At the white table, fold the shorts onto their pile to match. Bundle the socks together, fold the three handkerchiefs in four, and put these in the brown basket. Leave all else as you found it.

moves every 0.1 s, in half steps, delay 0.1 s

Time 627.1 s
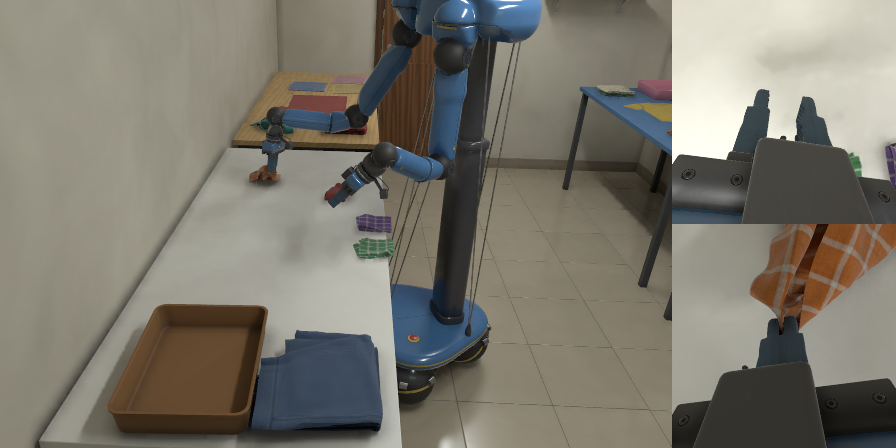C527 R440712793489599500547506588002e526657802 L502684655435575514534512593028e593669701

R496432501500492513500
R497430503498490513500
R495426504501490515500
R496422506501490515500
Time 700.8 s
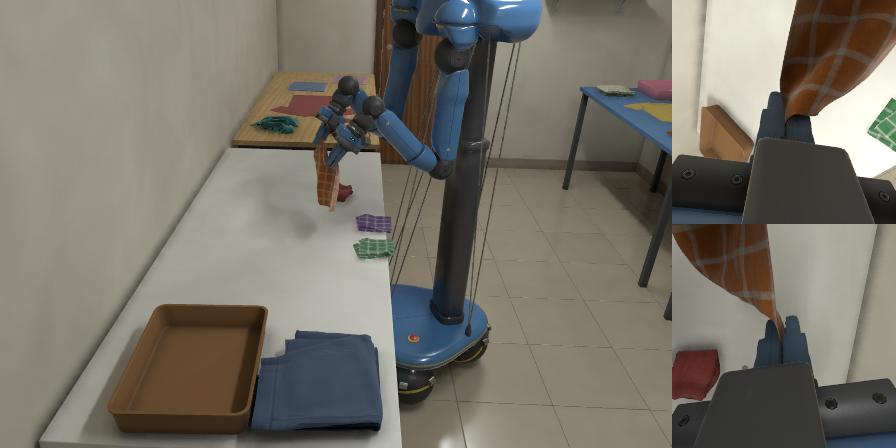C527 R488664734452584476417448481006e557667793 L499664684440579487577561517006e595669702

hold
hold
R497502499
hold
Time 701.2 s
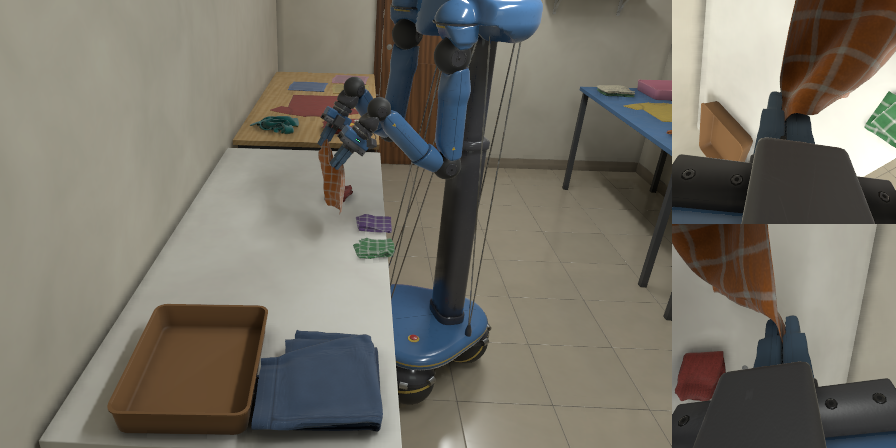C527 R491664733451584475418447481006e559667794 L502664683440579486577562517006e599669702

hold
hold
R502498499
hold
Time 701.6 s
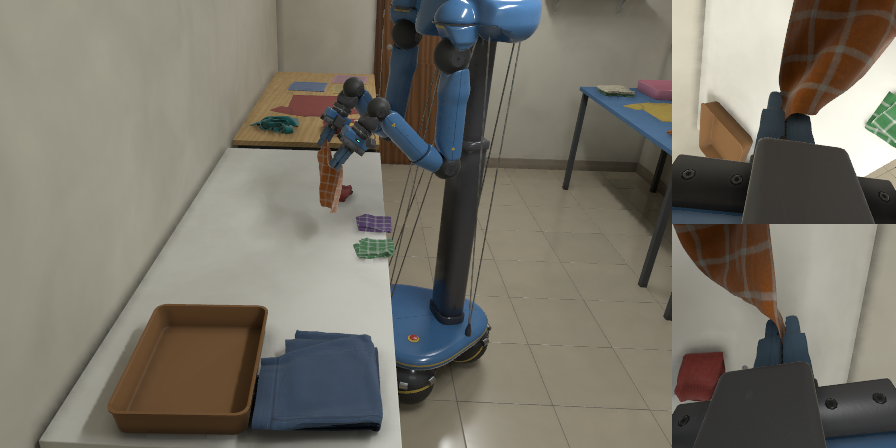C527 R491665733451584475417447481006e559667794 L502665683440579486577562517006e599669702

hold
hold
hold
hold
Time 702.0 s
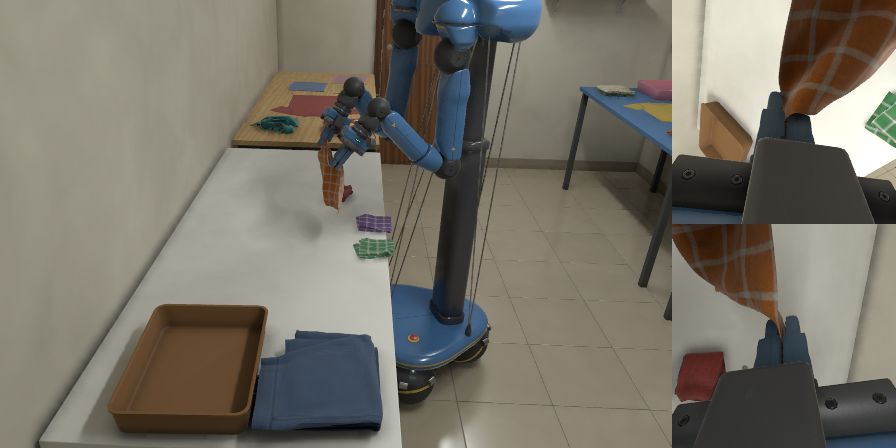C527 R491664733451584475417447481006e559667794 L502665683440579486577562517006e599669702

hold
hold
hold
hold
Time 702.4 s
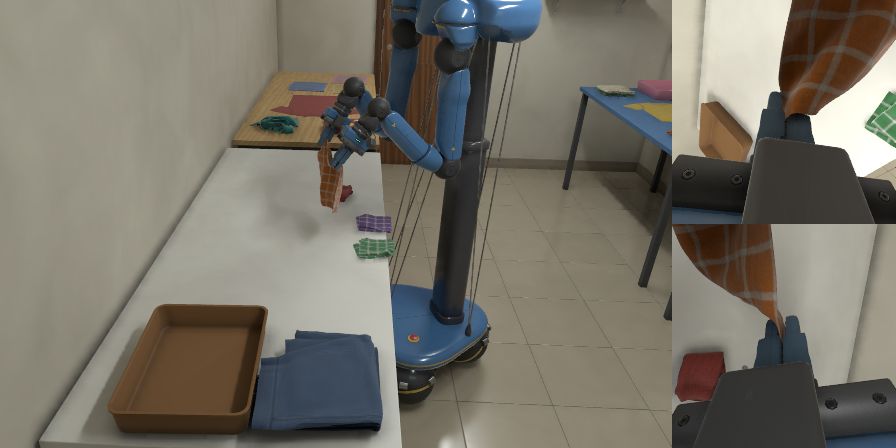C527 R491664733451584475417447481006e559667794 L502664683440579486577562517006e599669702

hold
hold
hold
hold
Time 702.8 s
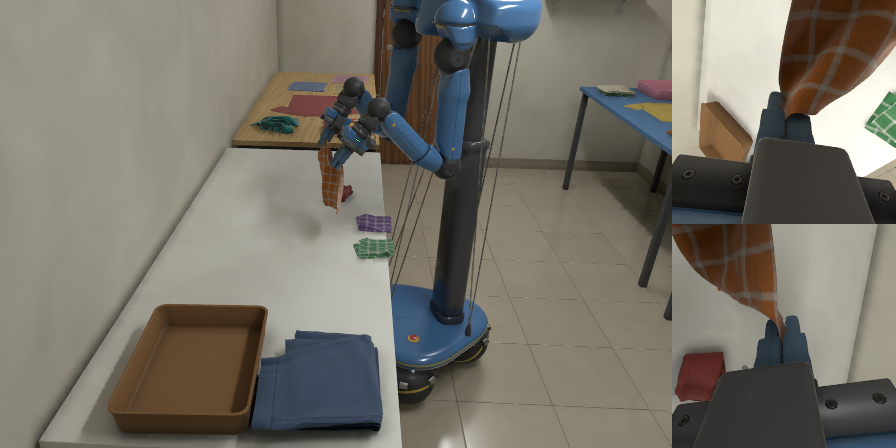C527 R491664733451584475417447481006e559667794 L502665683440579486577562517006e599669702

hold
hold
hold
hold
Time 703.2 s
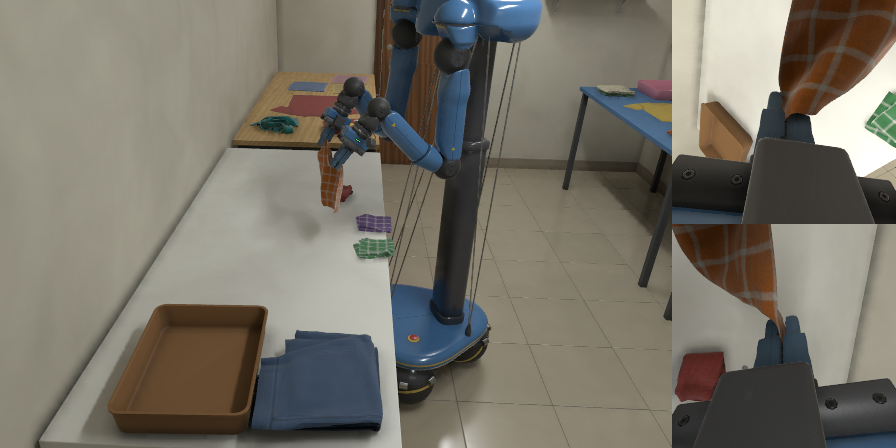C527 R491664733451584475417447481006e559667794 L502665683440579486577562517006e599669702

hold
hold
R500514500501500497500 L500514500
R500528500501500496500 L499528503
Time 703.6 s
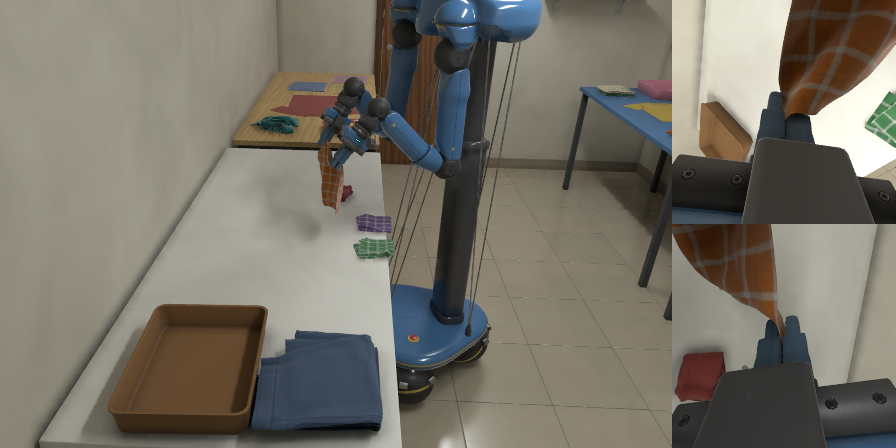C527 R491664733451584475417447481006e559667794 L502665683440579486577562517006e599669702

R500534500501500496500 L499534504
R499534503 L501534504
R501534502501500496500 L501534502
R500536500501500496500 L499536503
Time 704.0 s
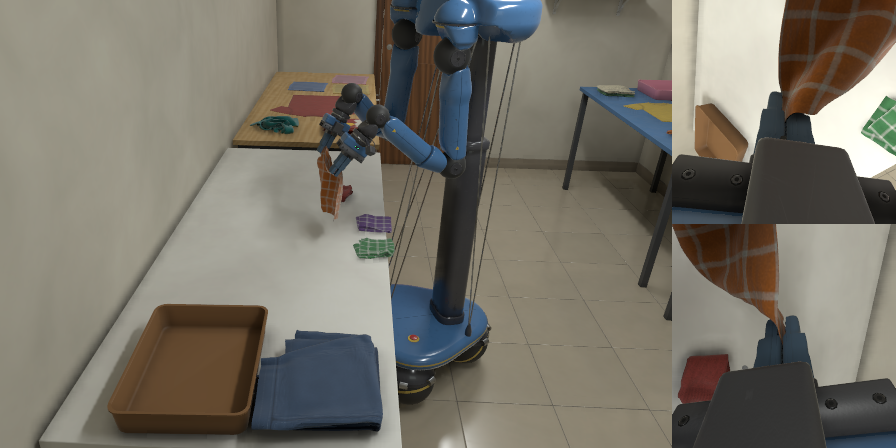C527 R491672733454585476416449481006e561668796 L502672683440579486577562517006e604668703

R494534500501500496500 L499538504
R490532501501500496500 L499540504
R484530501502500493500 L499540503
R477528500502500493500 L497540503
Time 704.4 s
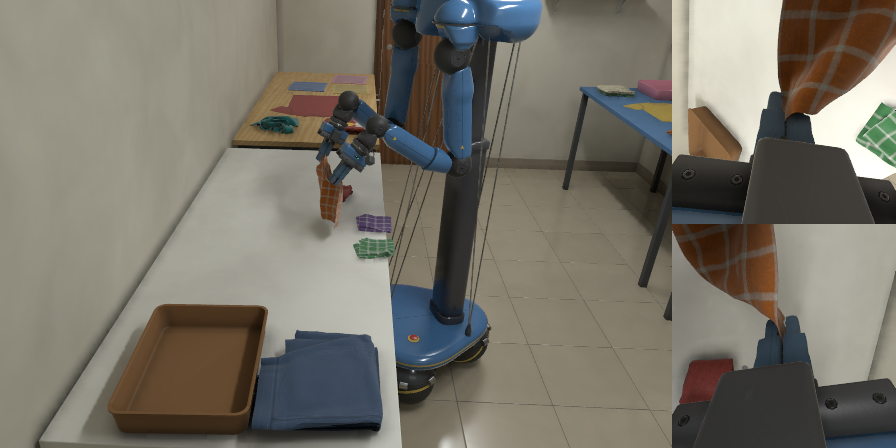C527 R490679733457587476414453481006e562668798 L502680684440579486577562517006e609667704

R468524500502500493500 L491540503
R462524500502500493500 L482536502
R460526499502500493500 L471532501501500502500
R461526498502500493500 L462528500
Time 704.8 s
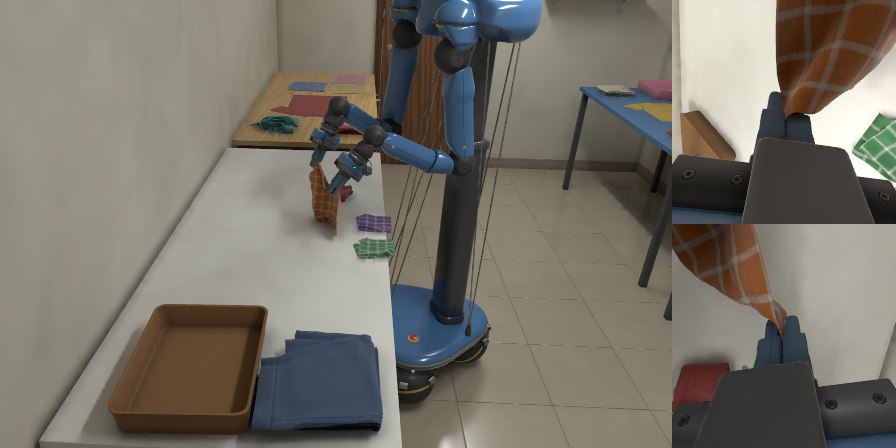C527 R483685733463590478411458480006e558667795 L499689685440579486577562517006e610667704

R462528500502500493500 L458526500499500503500
R461530498500500494500 L455526498
R460532499500500494500 L455528498499500503500
R460532499502500493500 L455528498499500504500
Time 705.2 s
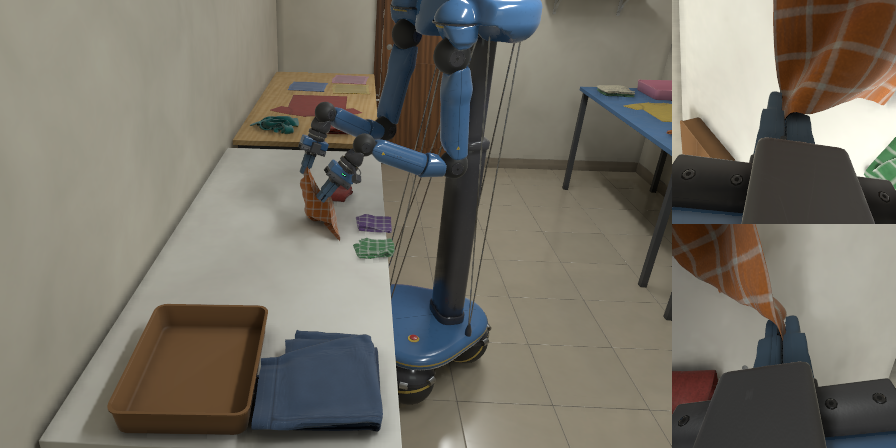C527 R474692733468592479409463480006e552666792 L490695684439578486576563517006e603668703

R460532499502500493500 L453528497
R460534499502500495500 L454530497499500503500
R461534498501500496500 L454530497499500504500
R463534498501500496500 L455530498
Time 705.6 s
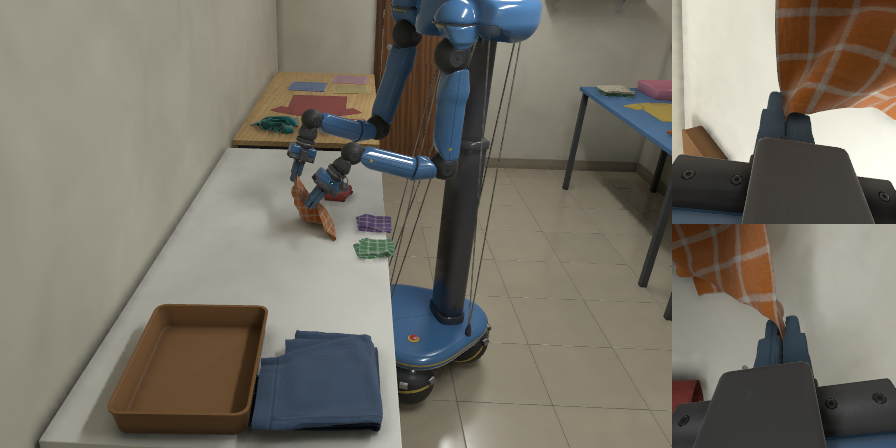C527 R465700732473594480407469479006e545663789 L480702684437576486574565516006e596669702

R463536498501500496500 L459530497499500503500
R463536498 L461532497499500504500
R465534497501500497500 L461532497
R466534499501500497500 L461532497499500504500
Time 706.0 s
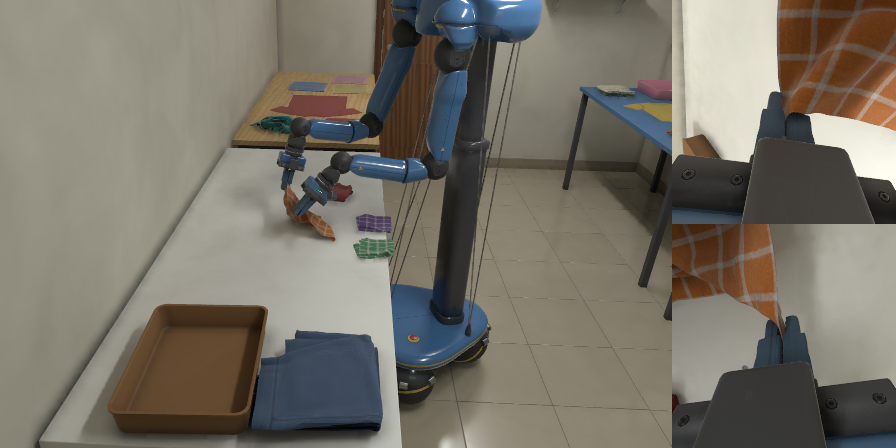C527 R457708732476595480406472479006e538660786 L470709683435574485573567516006e588669701

R468532498501500496500 L463530496
R470532498 L465528497499500503500
R470530498501500497500 L465528497499500503500
R470528498 L468528498499500504500
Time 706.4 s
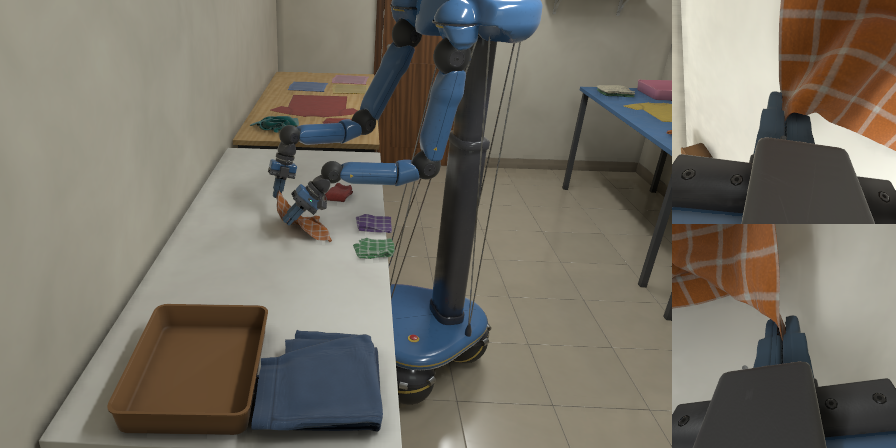C527 R449716731479596481406475479006e531656783 L462716682433573485571568516006e580668700

R472526497 L470526498
R473526496 L469524496
R473524496 L471522495501500502500
R473524496 L473522496499500503500
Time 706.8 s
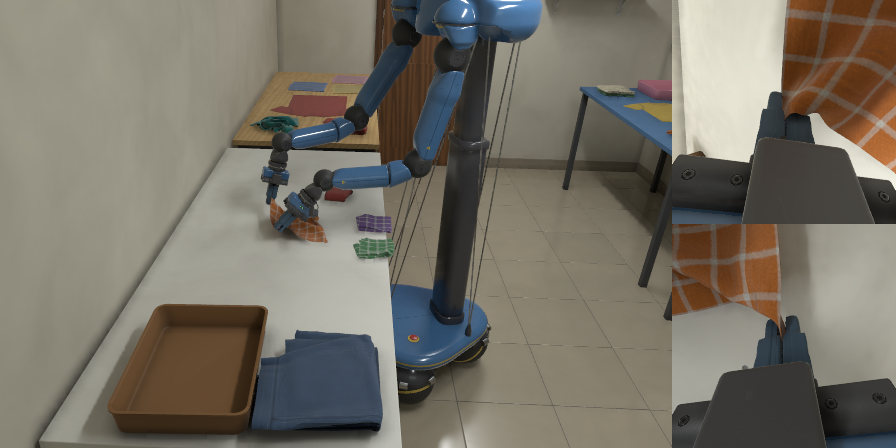C527 R443722731479596481405476478006e523651780 L454723682432572485570570516006e573666699

R475524496 L473522496499500503500
R476522498 L473522496
R476522498 L475520496501500502500
R478520497 L478518497499500503500
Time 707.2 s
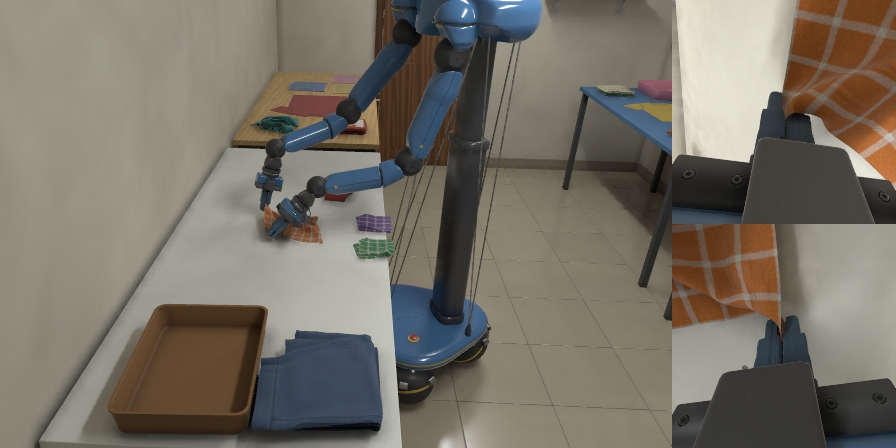C527 R437728730479596481405476478006e515644777 L448728681431570484569571515006e565664698

R487510498 L487512498499500503500
hold
hold
hold
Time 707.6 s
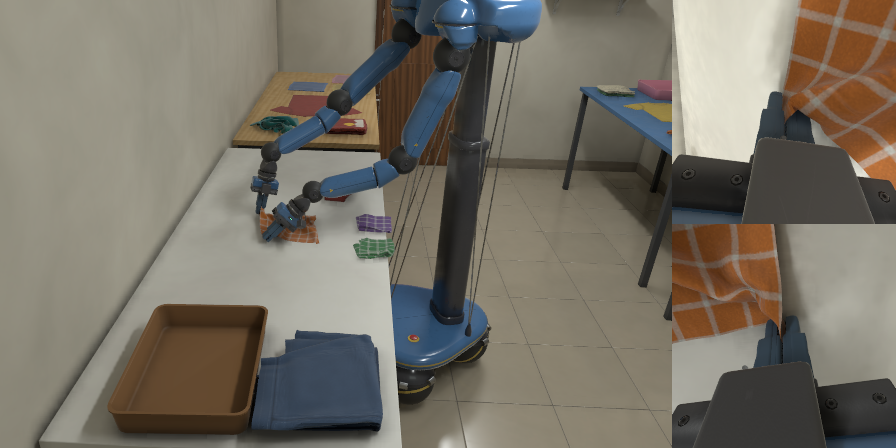C527 R434730729479596481405475478006e508635773 L445731680430569484568572515006e561663698

hold
hold
hold
R497502499 L495500498
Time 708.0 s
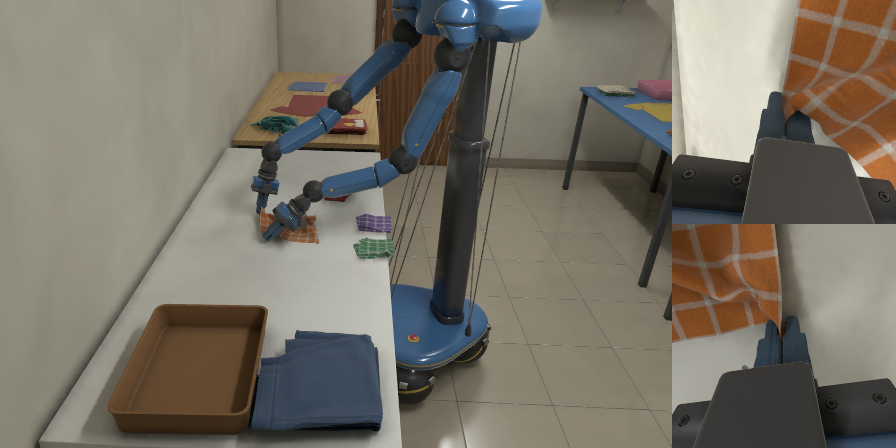C527 R434730729479596481406475478006e508636774 L445730680430569484568572515006e561663698

R496502499499500504500 L489500498499500503500
R493500498498500507500 L484500497499500504500
R493502498498500507500 L482500498500500506500
R491502499499500509500 L482500496498500507500
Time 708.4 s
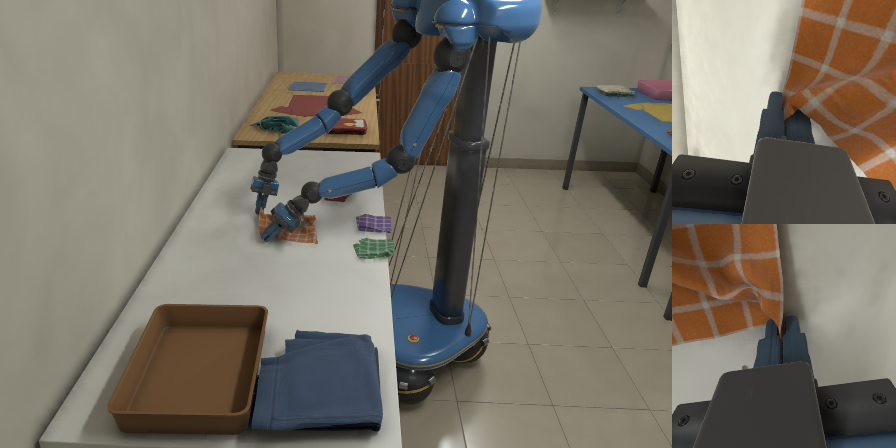C527 R433731729477595481406473479006e508636774 L443731680429568484567573515006e559662698

R491504499499500509500 L484500495498500505500
R492502496498500507500 L486500496499500504500
R493500498498500505510 L489500498499500504510
R494500500498500505503 L491496499
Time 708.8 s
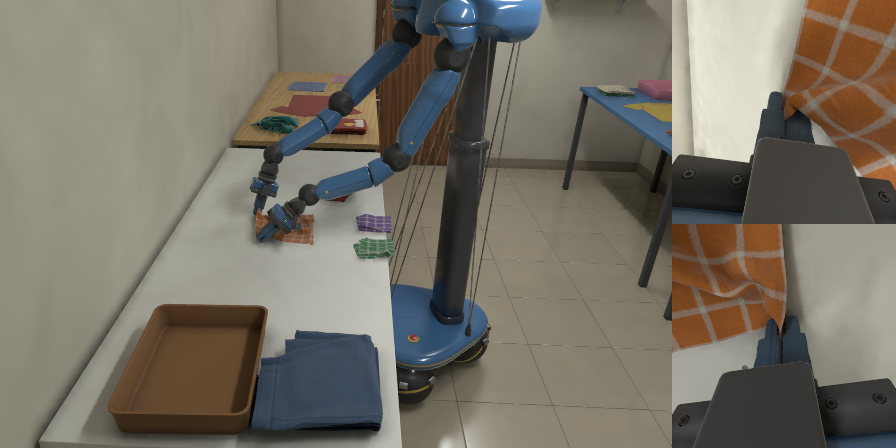C527 R431731729471594480408467479006e509637774 L439731679426565484563576514006e555660697

R494498500499500504508 L496494499500500500506
R493496498499500504500 L497496499
R493496498499500504511 L496496499
R493498498499500504500 L496494499
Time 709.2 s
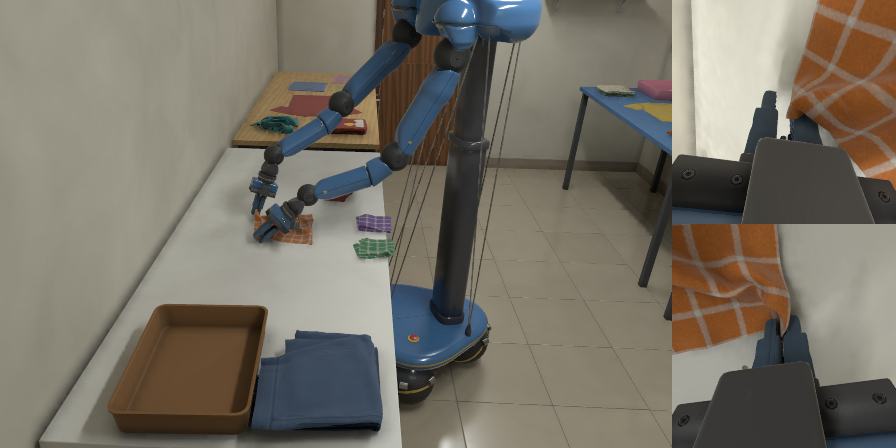C527 R429731728468592479409464479007e509637774 L438730679425564483563577514016e554660697

R493496498498500505508 L497494497500500500508
R491494505498500505500 L501494485
R491492516499500504500 L504496473500500500511
R489488518499500504500 L505496471
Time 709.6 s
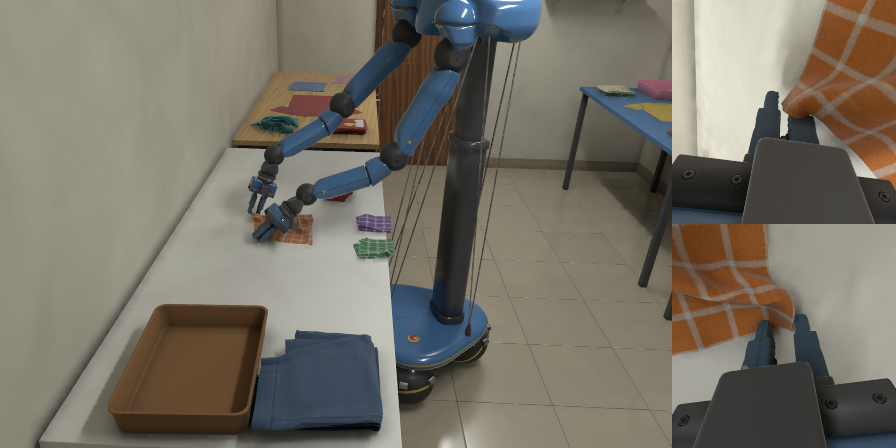C527 R428731729465591478410460480022e511639775 L437729677425564483563577514012e554660696

R490490520499500504500 L507492470500500500509
R489488518499500504500 L509486476501500497500
R493488517499500504505 L509478484502500493503
R498482511500500500500 L510468492501500491500
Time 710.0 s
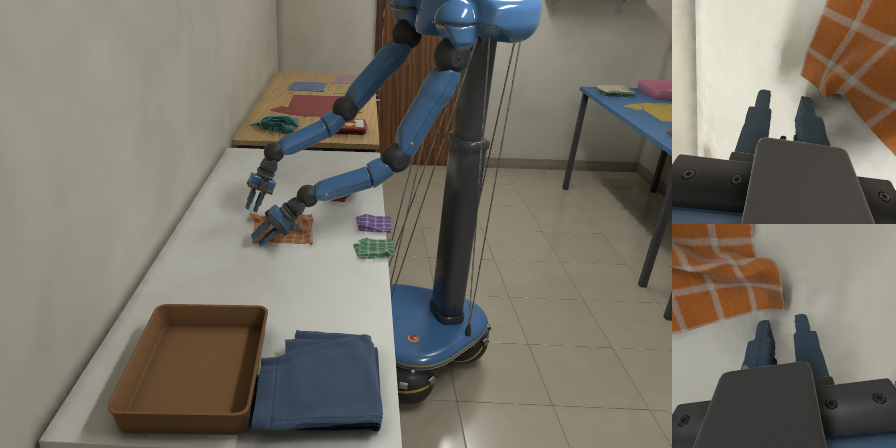C527 R425728733462590477412457480022e513643779 L438728671426565484563576514026e555660694

R503478509501500496507 L512462498502500489503
R507472508501500496500 L513460500504500486500
R511472507502500493509 L515460499504500486500
R512468504502500493500 L515464501503500484500
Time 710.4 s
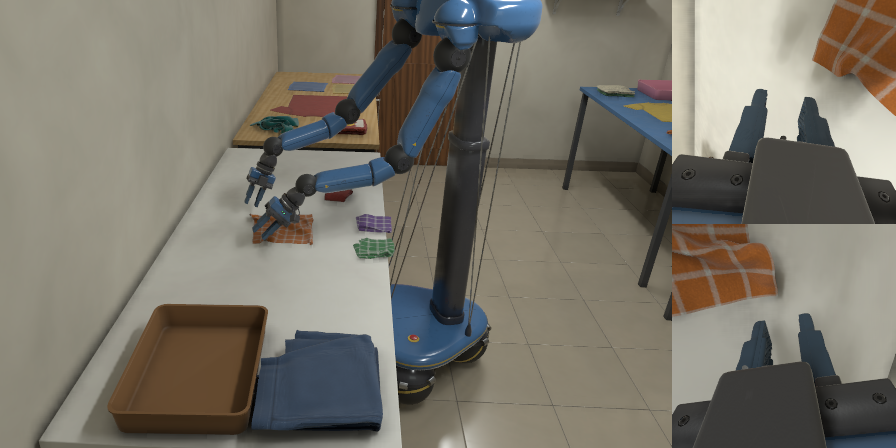C527 R426723735463590477411459480029e516647781 L441720670432572485570570516032e558661694

R512466504502500493503 L518470504503500484504
R514470504502500493500 L522482509503500484500
R516474503502502493500 L527494516504498482500
R526482502506502492500 L527498518504498482500
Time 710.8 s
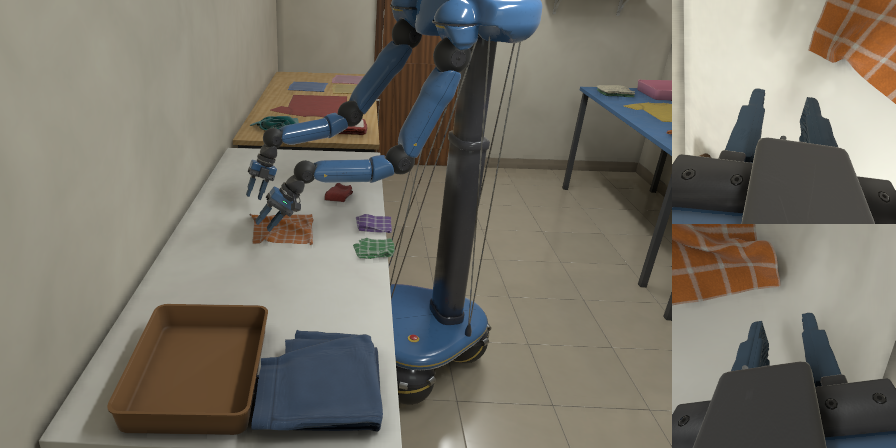C527 R428716736468592479409464479034e518649782 L445714671441579487578561517036e558661694

R532490502508500491500 L525498519502500482500
R534496501508500491500 L527500518504502482500
R536498500508502491504 L527498516505500484503
R535498498508502493500 L527500516503500484500
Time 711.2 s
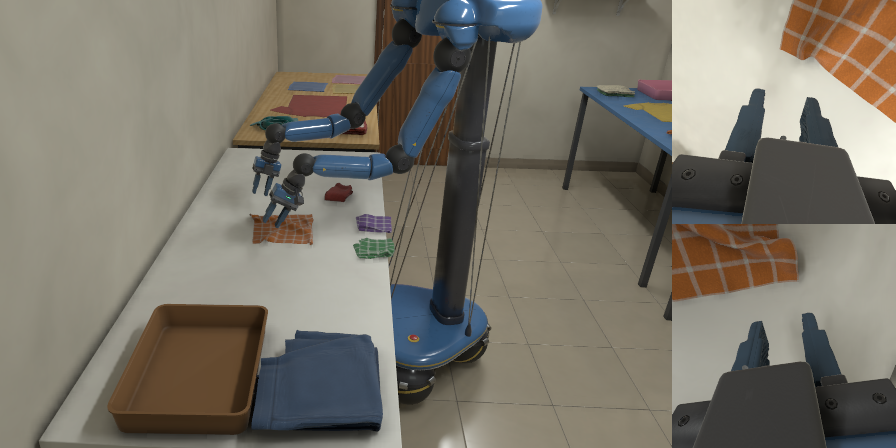C527 R435714737474595483407471478034e521651782 L451713675452587489585549519036e558661695

R534498501508502493505 L527500516503500484504
R534496501506502494500 L525498517503500484500
R532496500506500494506 L522498516504500486500
R530500500506500494500 L522498514504500486500
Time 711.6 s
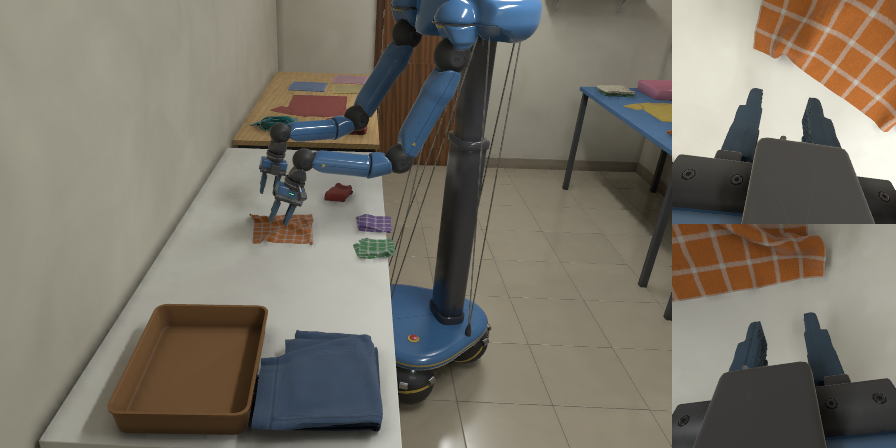C527 R443713736478597489405477479039e525653782 L457713679463593491590538520040e557661696

R527498499506502494500 L522498514504500486500
R525498500506502494500 L519498513504500488500
R525498500504500494500 L519500513502500489503
R525498500504500494500 L518500511502500489500
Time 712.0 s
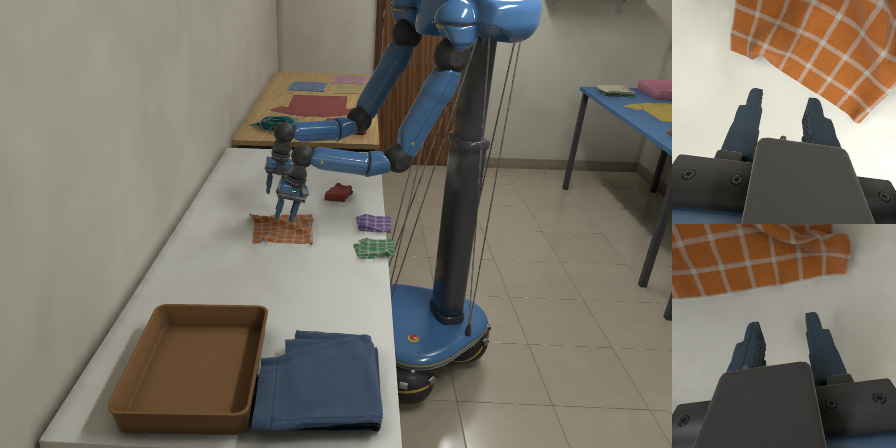C527 R449713737483598494404482478040e527654781 L461713682473596494594528521040e557661696

R522498501505502496500 L517498511502500489500
R513498502
hold
hold
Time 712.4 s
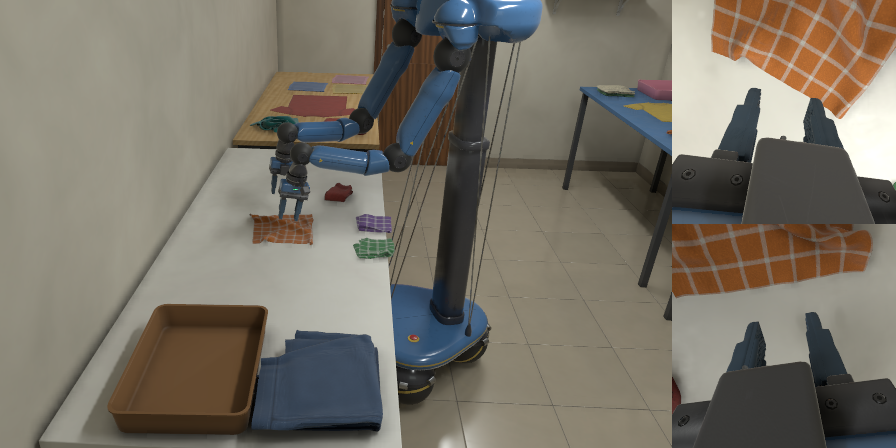C527 R453713737486599497403485479040e529655781 L465713684480598495595521521043e556661697

R499500498
hold
hold
hold
R502512493501500496500 L498512501501508496500
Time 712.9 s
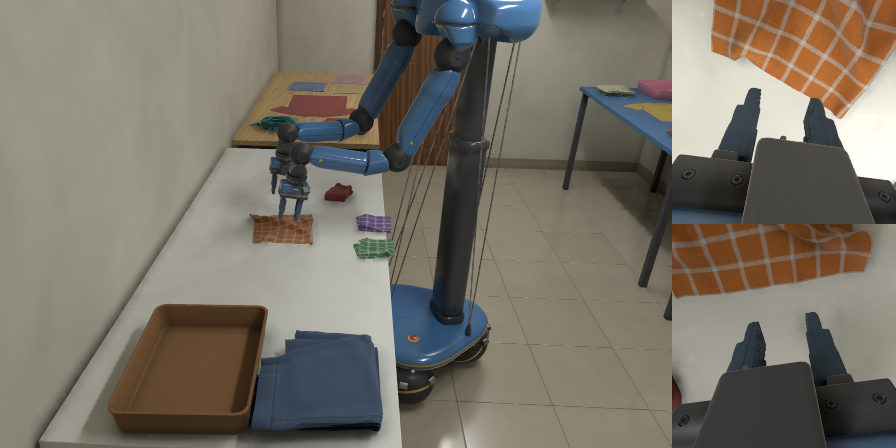C527 R453713736486599497403485479040e529655781 L464713684480598495595521521043e556660697

R503526484501502491500 L494526502501514489500
R504534480503502490500 L490536501501518485500
R502538476503502490500 L490542501501520485500
R502542474501502489500 L489544499500522483500
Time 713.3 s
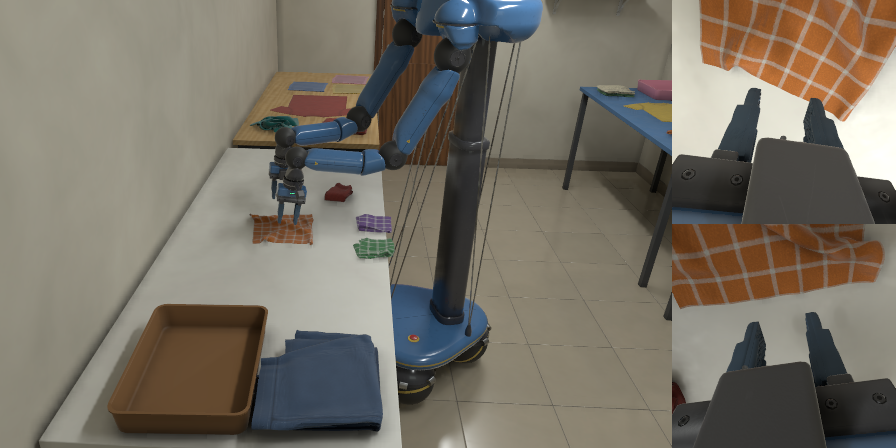C527 R454717734491600498403491479040e526652778 L463718684486599497598514513043e551658696

R504544473501502489500 L490544501502524482500
R504542480501502491500 L492540503502518487500
R504540486502502495500 L496540501501512491500
R502538493501502497500 L498536501
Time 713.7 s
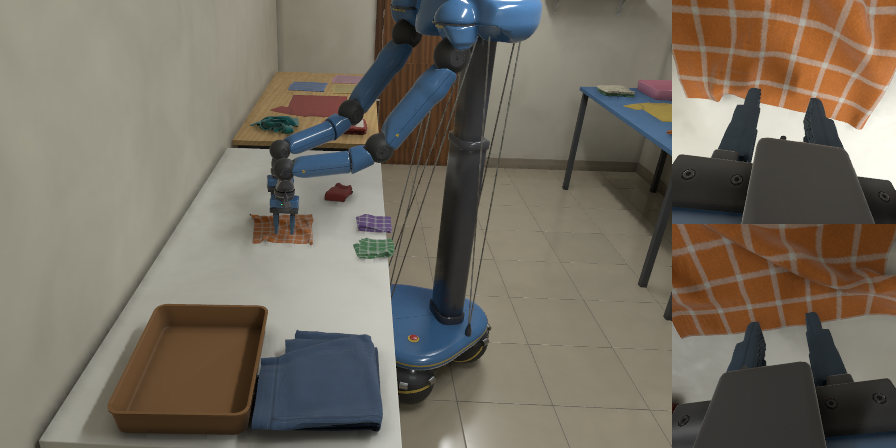C527 R454727728499600500402499481040e517643771 L461728684498600500600502497043e539651694

R501532497 L500528500
R503518501 L500516500
hold
L503502501500500500497
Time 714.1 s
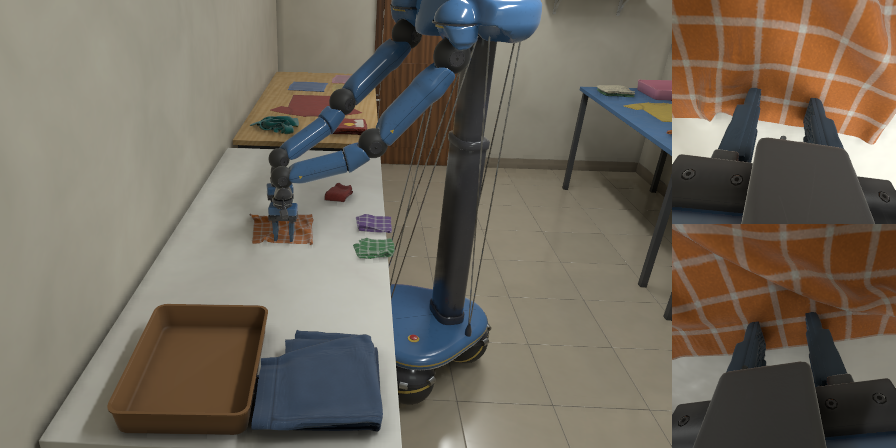C527 R454734727500600500402500482040e510632765 L461734684500600500600500494043e535647694

L503504501500500500496
R500502500500500500490 L502504499500500500490
R500502500500500500490
R500502500500500500490
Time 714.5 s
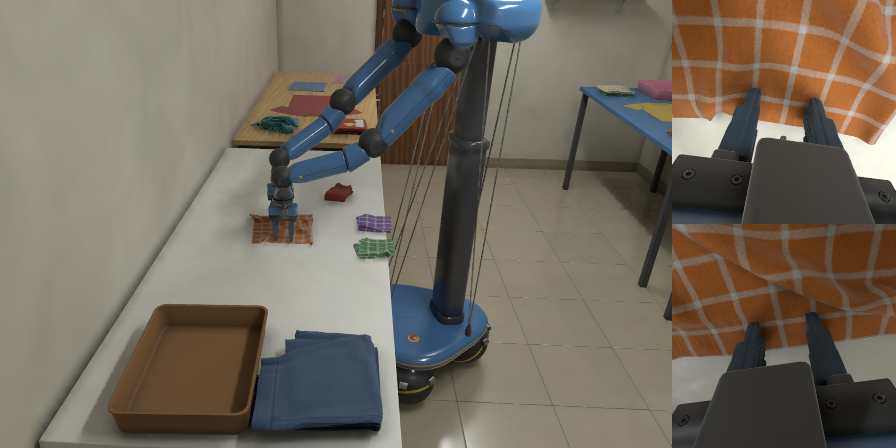C527 R454734727500600500402500482040e510633766 L461734684500600500600500494037e535647694

L500504500500500500495
hold
R500502500500500500497
hold
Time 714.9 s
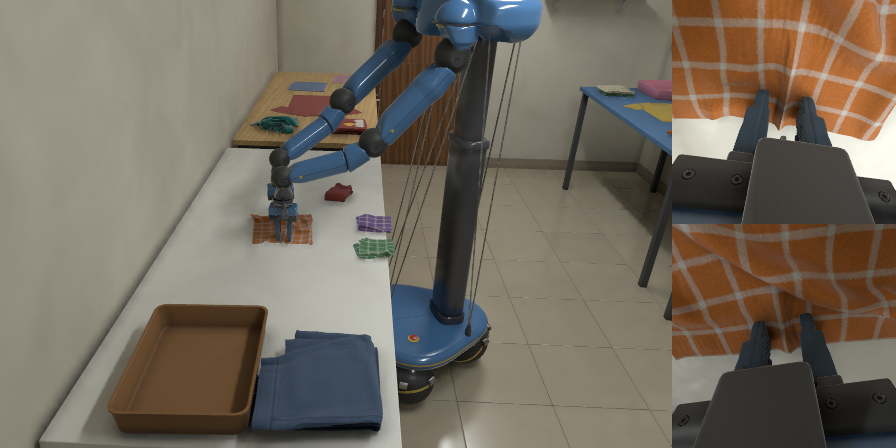C527 R454734727500600500402500482030e510632765 L461734684500600500600500494028e535647694

hold
hold
hold
hold
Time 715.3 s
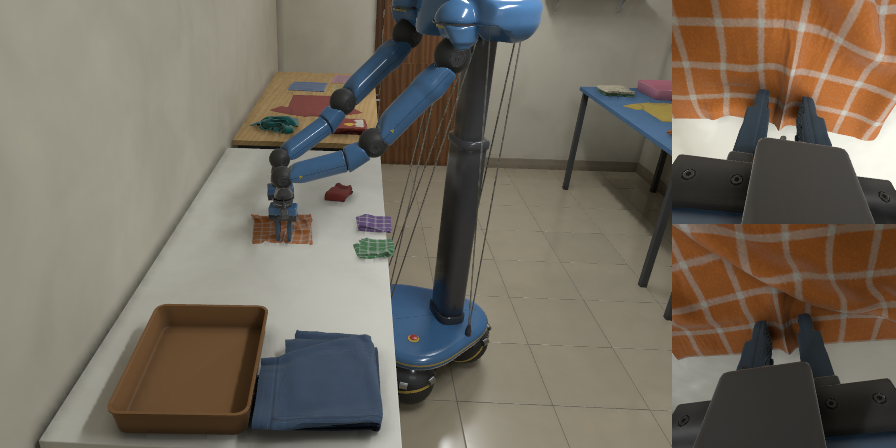C527 R454734727500600500402500482027e510632765 L461734684500600500600500494028e535647694

hold
R498502501500500500490 L502502499500500500490
R498502501500500500490 L502502499500500500490
R501502502500500500497 L500504500500500500490
hold
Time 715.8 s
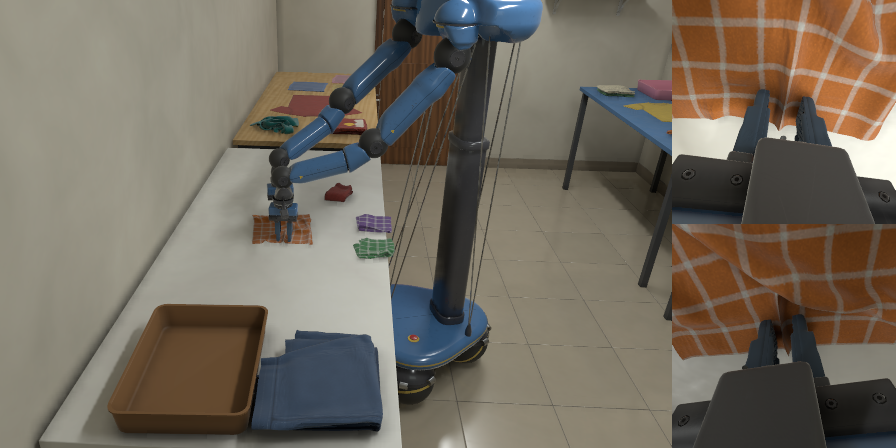C527 R454734727500600500402500482017e510632765 L461734684500600500600500494028e535647694

hold
L503504501500500500496
hold
R500502500500500500497
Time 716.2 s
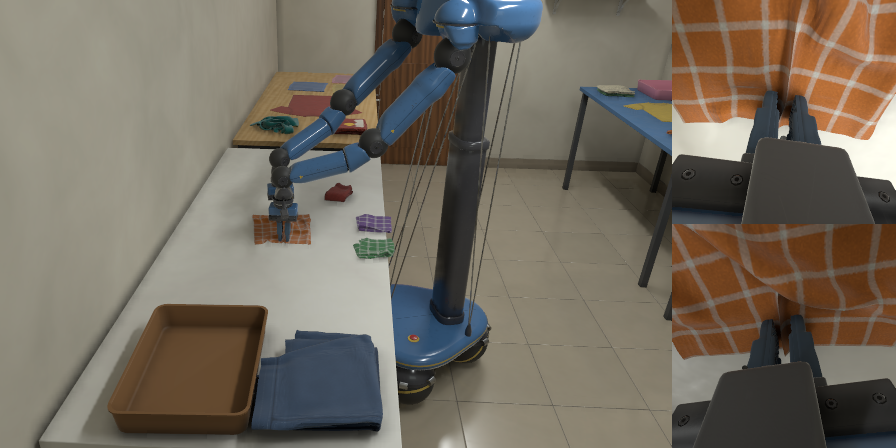C527 R454734727499600500402500482015e511633766 L461734684500600499600500494014e535647694

L500504500
hold
R500502500500500500494 L500502500502500499493
R500502500499500498494 L500502500502500499493
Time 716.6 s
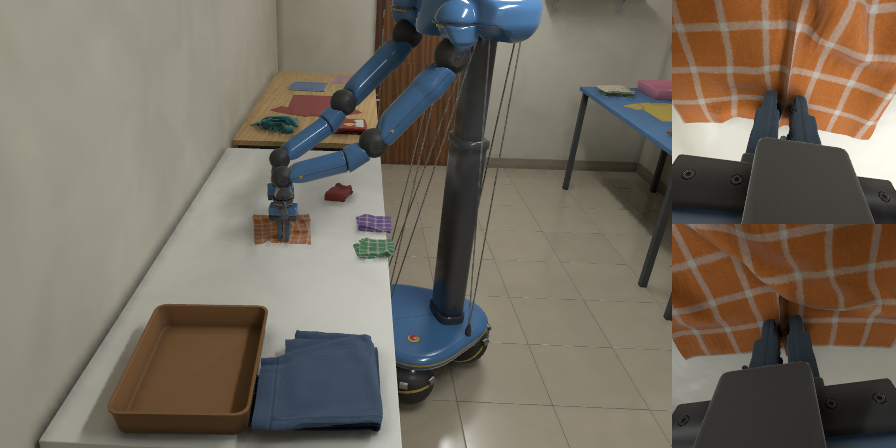C527 R454734727499600500402499482006e511633766 L461734684500600500600500494008e535647694

R500502500499500498495 L500504500500500500495
R500502500500500500500
hold
hold
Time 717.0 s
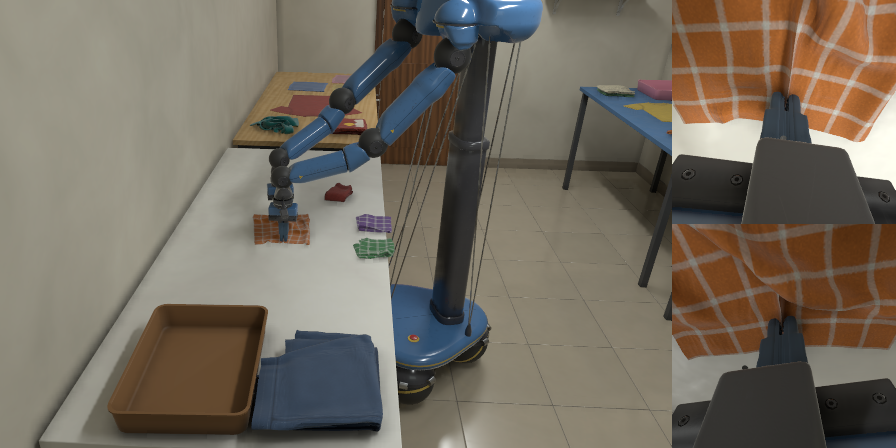C527 R454734727500600500402500482002e510632765 L461734684500600500600500494002e535647694

hold
hold
R498492501500502500500 L500492500501496502500
R501480502499504503500 L500480500501490502500
R503472503499504504500 L499470498501488502500
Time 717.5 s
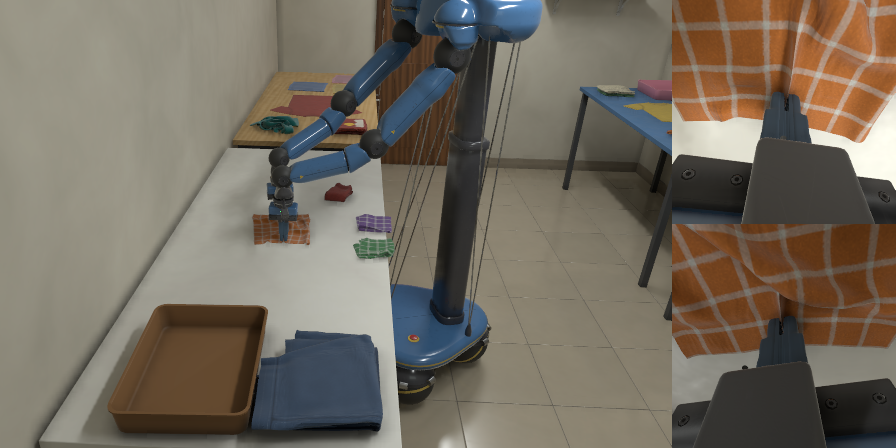C527 R454733727500600500402500483002e511634766 L461733684499600500600501496002e536648694

R504464505499504504500 L499462498499486504500
R502458506499506504500 L498458501500484506500
R503456509499508504500 L493454504500488506500
R502456512500510506500 L487454506499494504500
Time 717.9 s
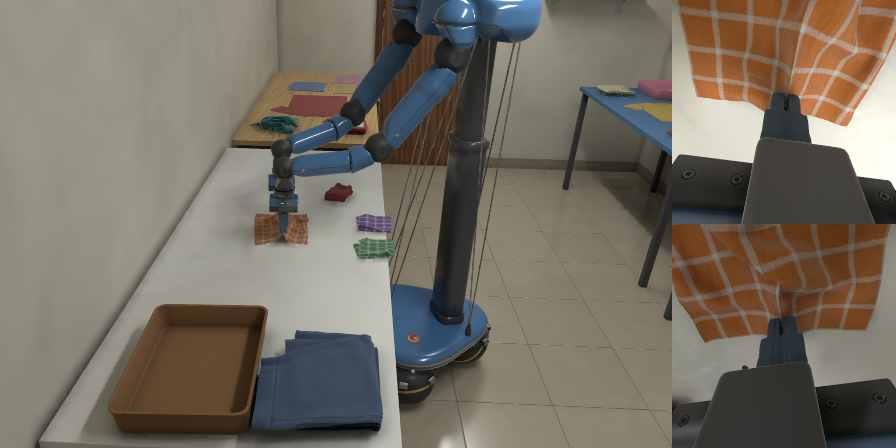C527 R455724728496600499401496487002e520646772 L460724684496600500600504507002e540651694

R502454518500514506500 L481454513500504506500
R502452525500518506500 L475452519500514506500
R502450531500518506500 L474450524500518506500
R503450533500518506500 L472448524500520506500
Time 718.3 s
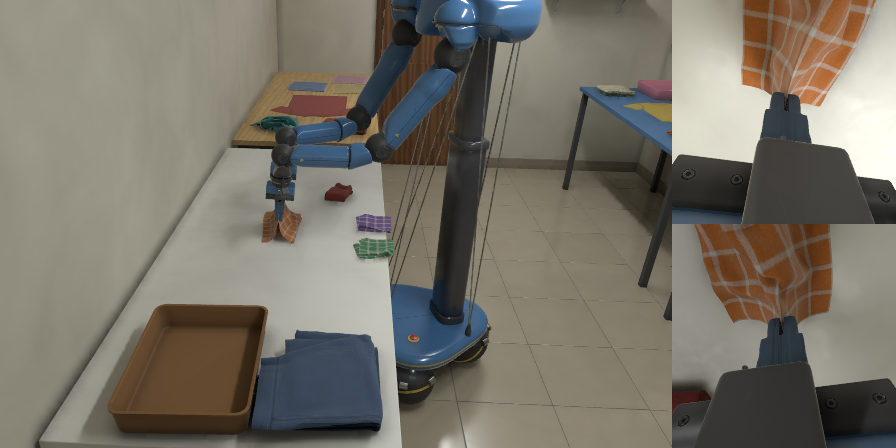C527 R455714733491600500400491498002e526652777 L455714687491600500600509502002e541652696

R505452532500520506500 L471450527500520506500
R502456531502520506500 L467454528500520506500
R500464532501522504500 L466466531500522506500
R500474530501524504500 L463476534501524504500
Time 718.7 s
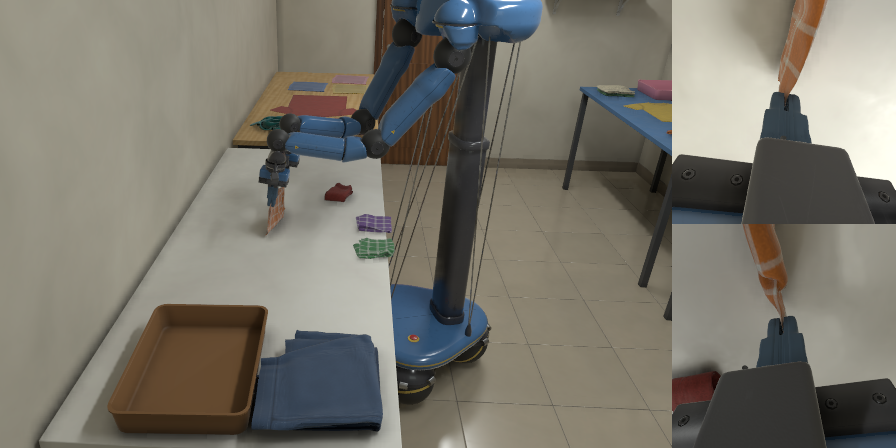C527 R456703740486599502402486513002e530656781 L449703693486599502598514486002e537649697

R500482530501524504500 L462484536501524504500
R499486528501522502500 L464486536501522504500
R500488525501522502500 L467488533501520502500
R500490523501520502500 L470488529501518502500
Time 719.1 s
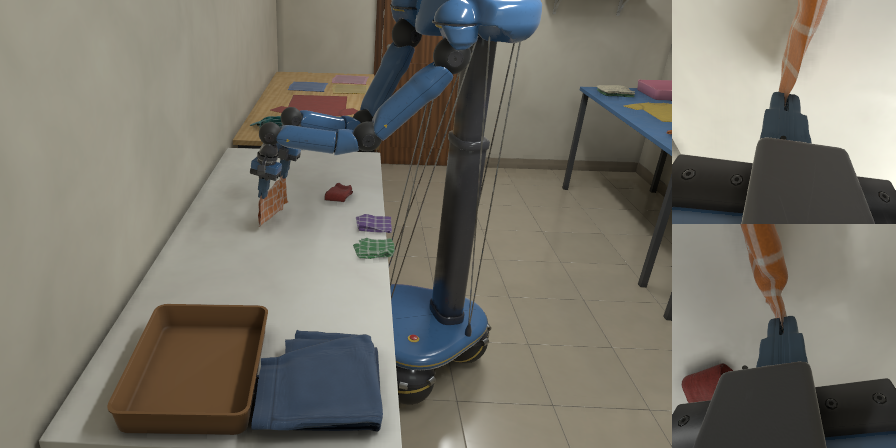C527 R456700747485599505406484530002e532657784 L440700701485599505594516469002e530644700

R501490521501518502500 L472488529501518504500
R500492519501516502500 L475490525501516502500
R499494511 L486494513
L497498503
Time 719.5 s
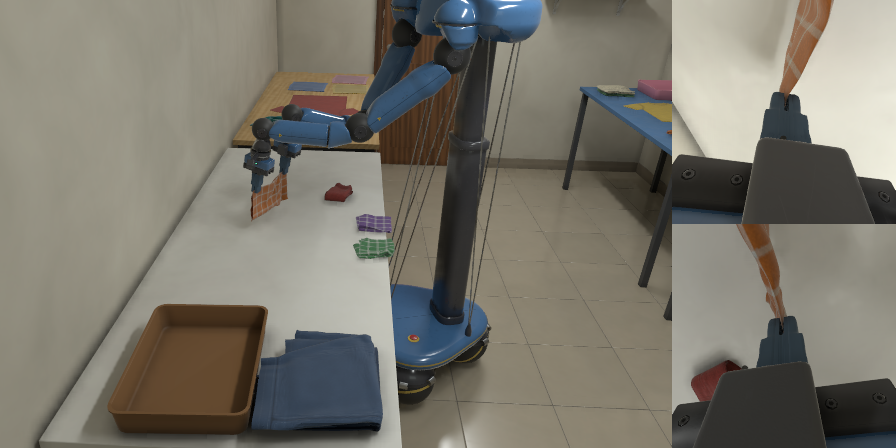C527 R456698751484598507411482542002e533658785 L435698707484599507589517458002e524637702

hold
hold
hold
hold
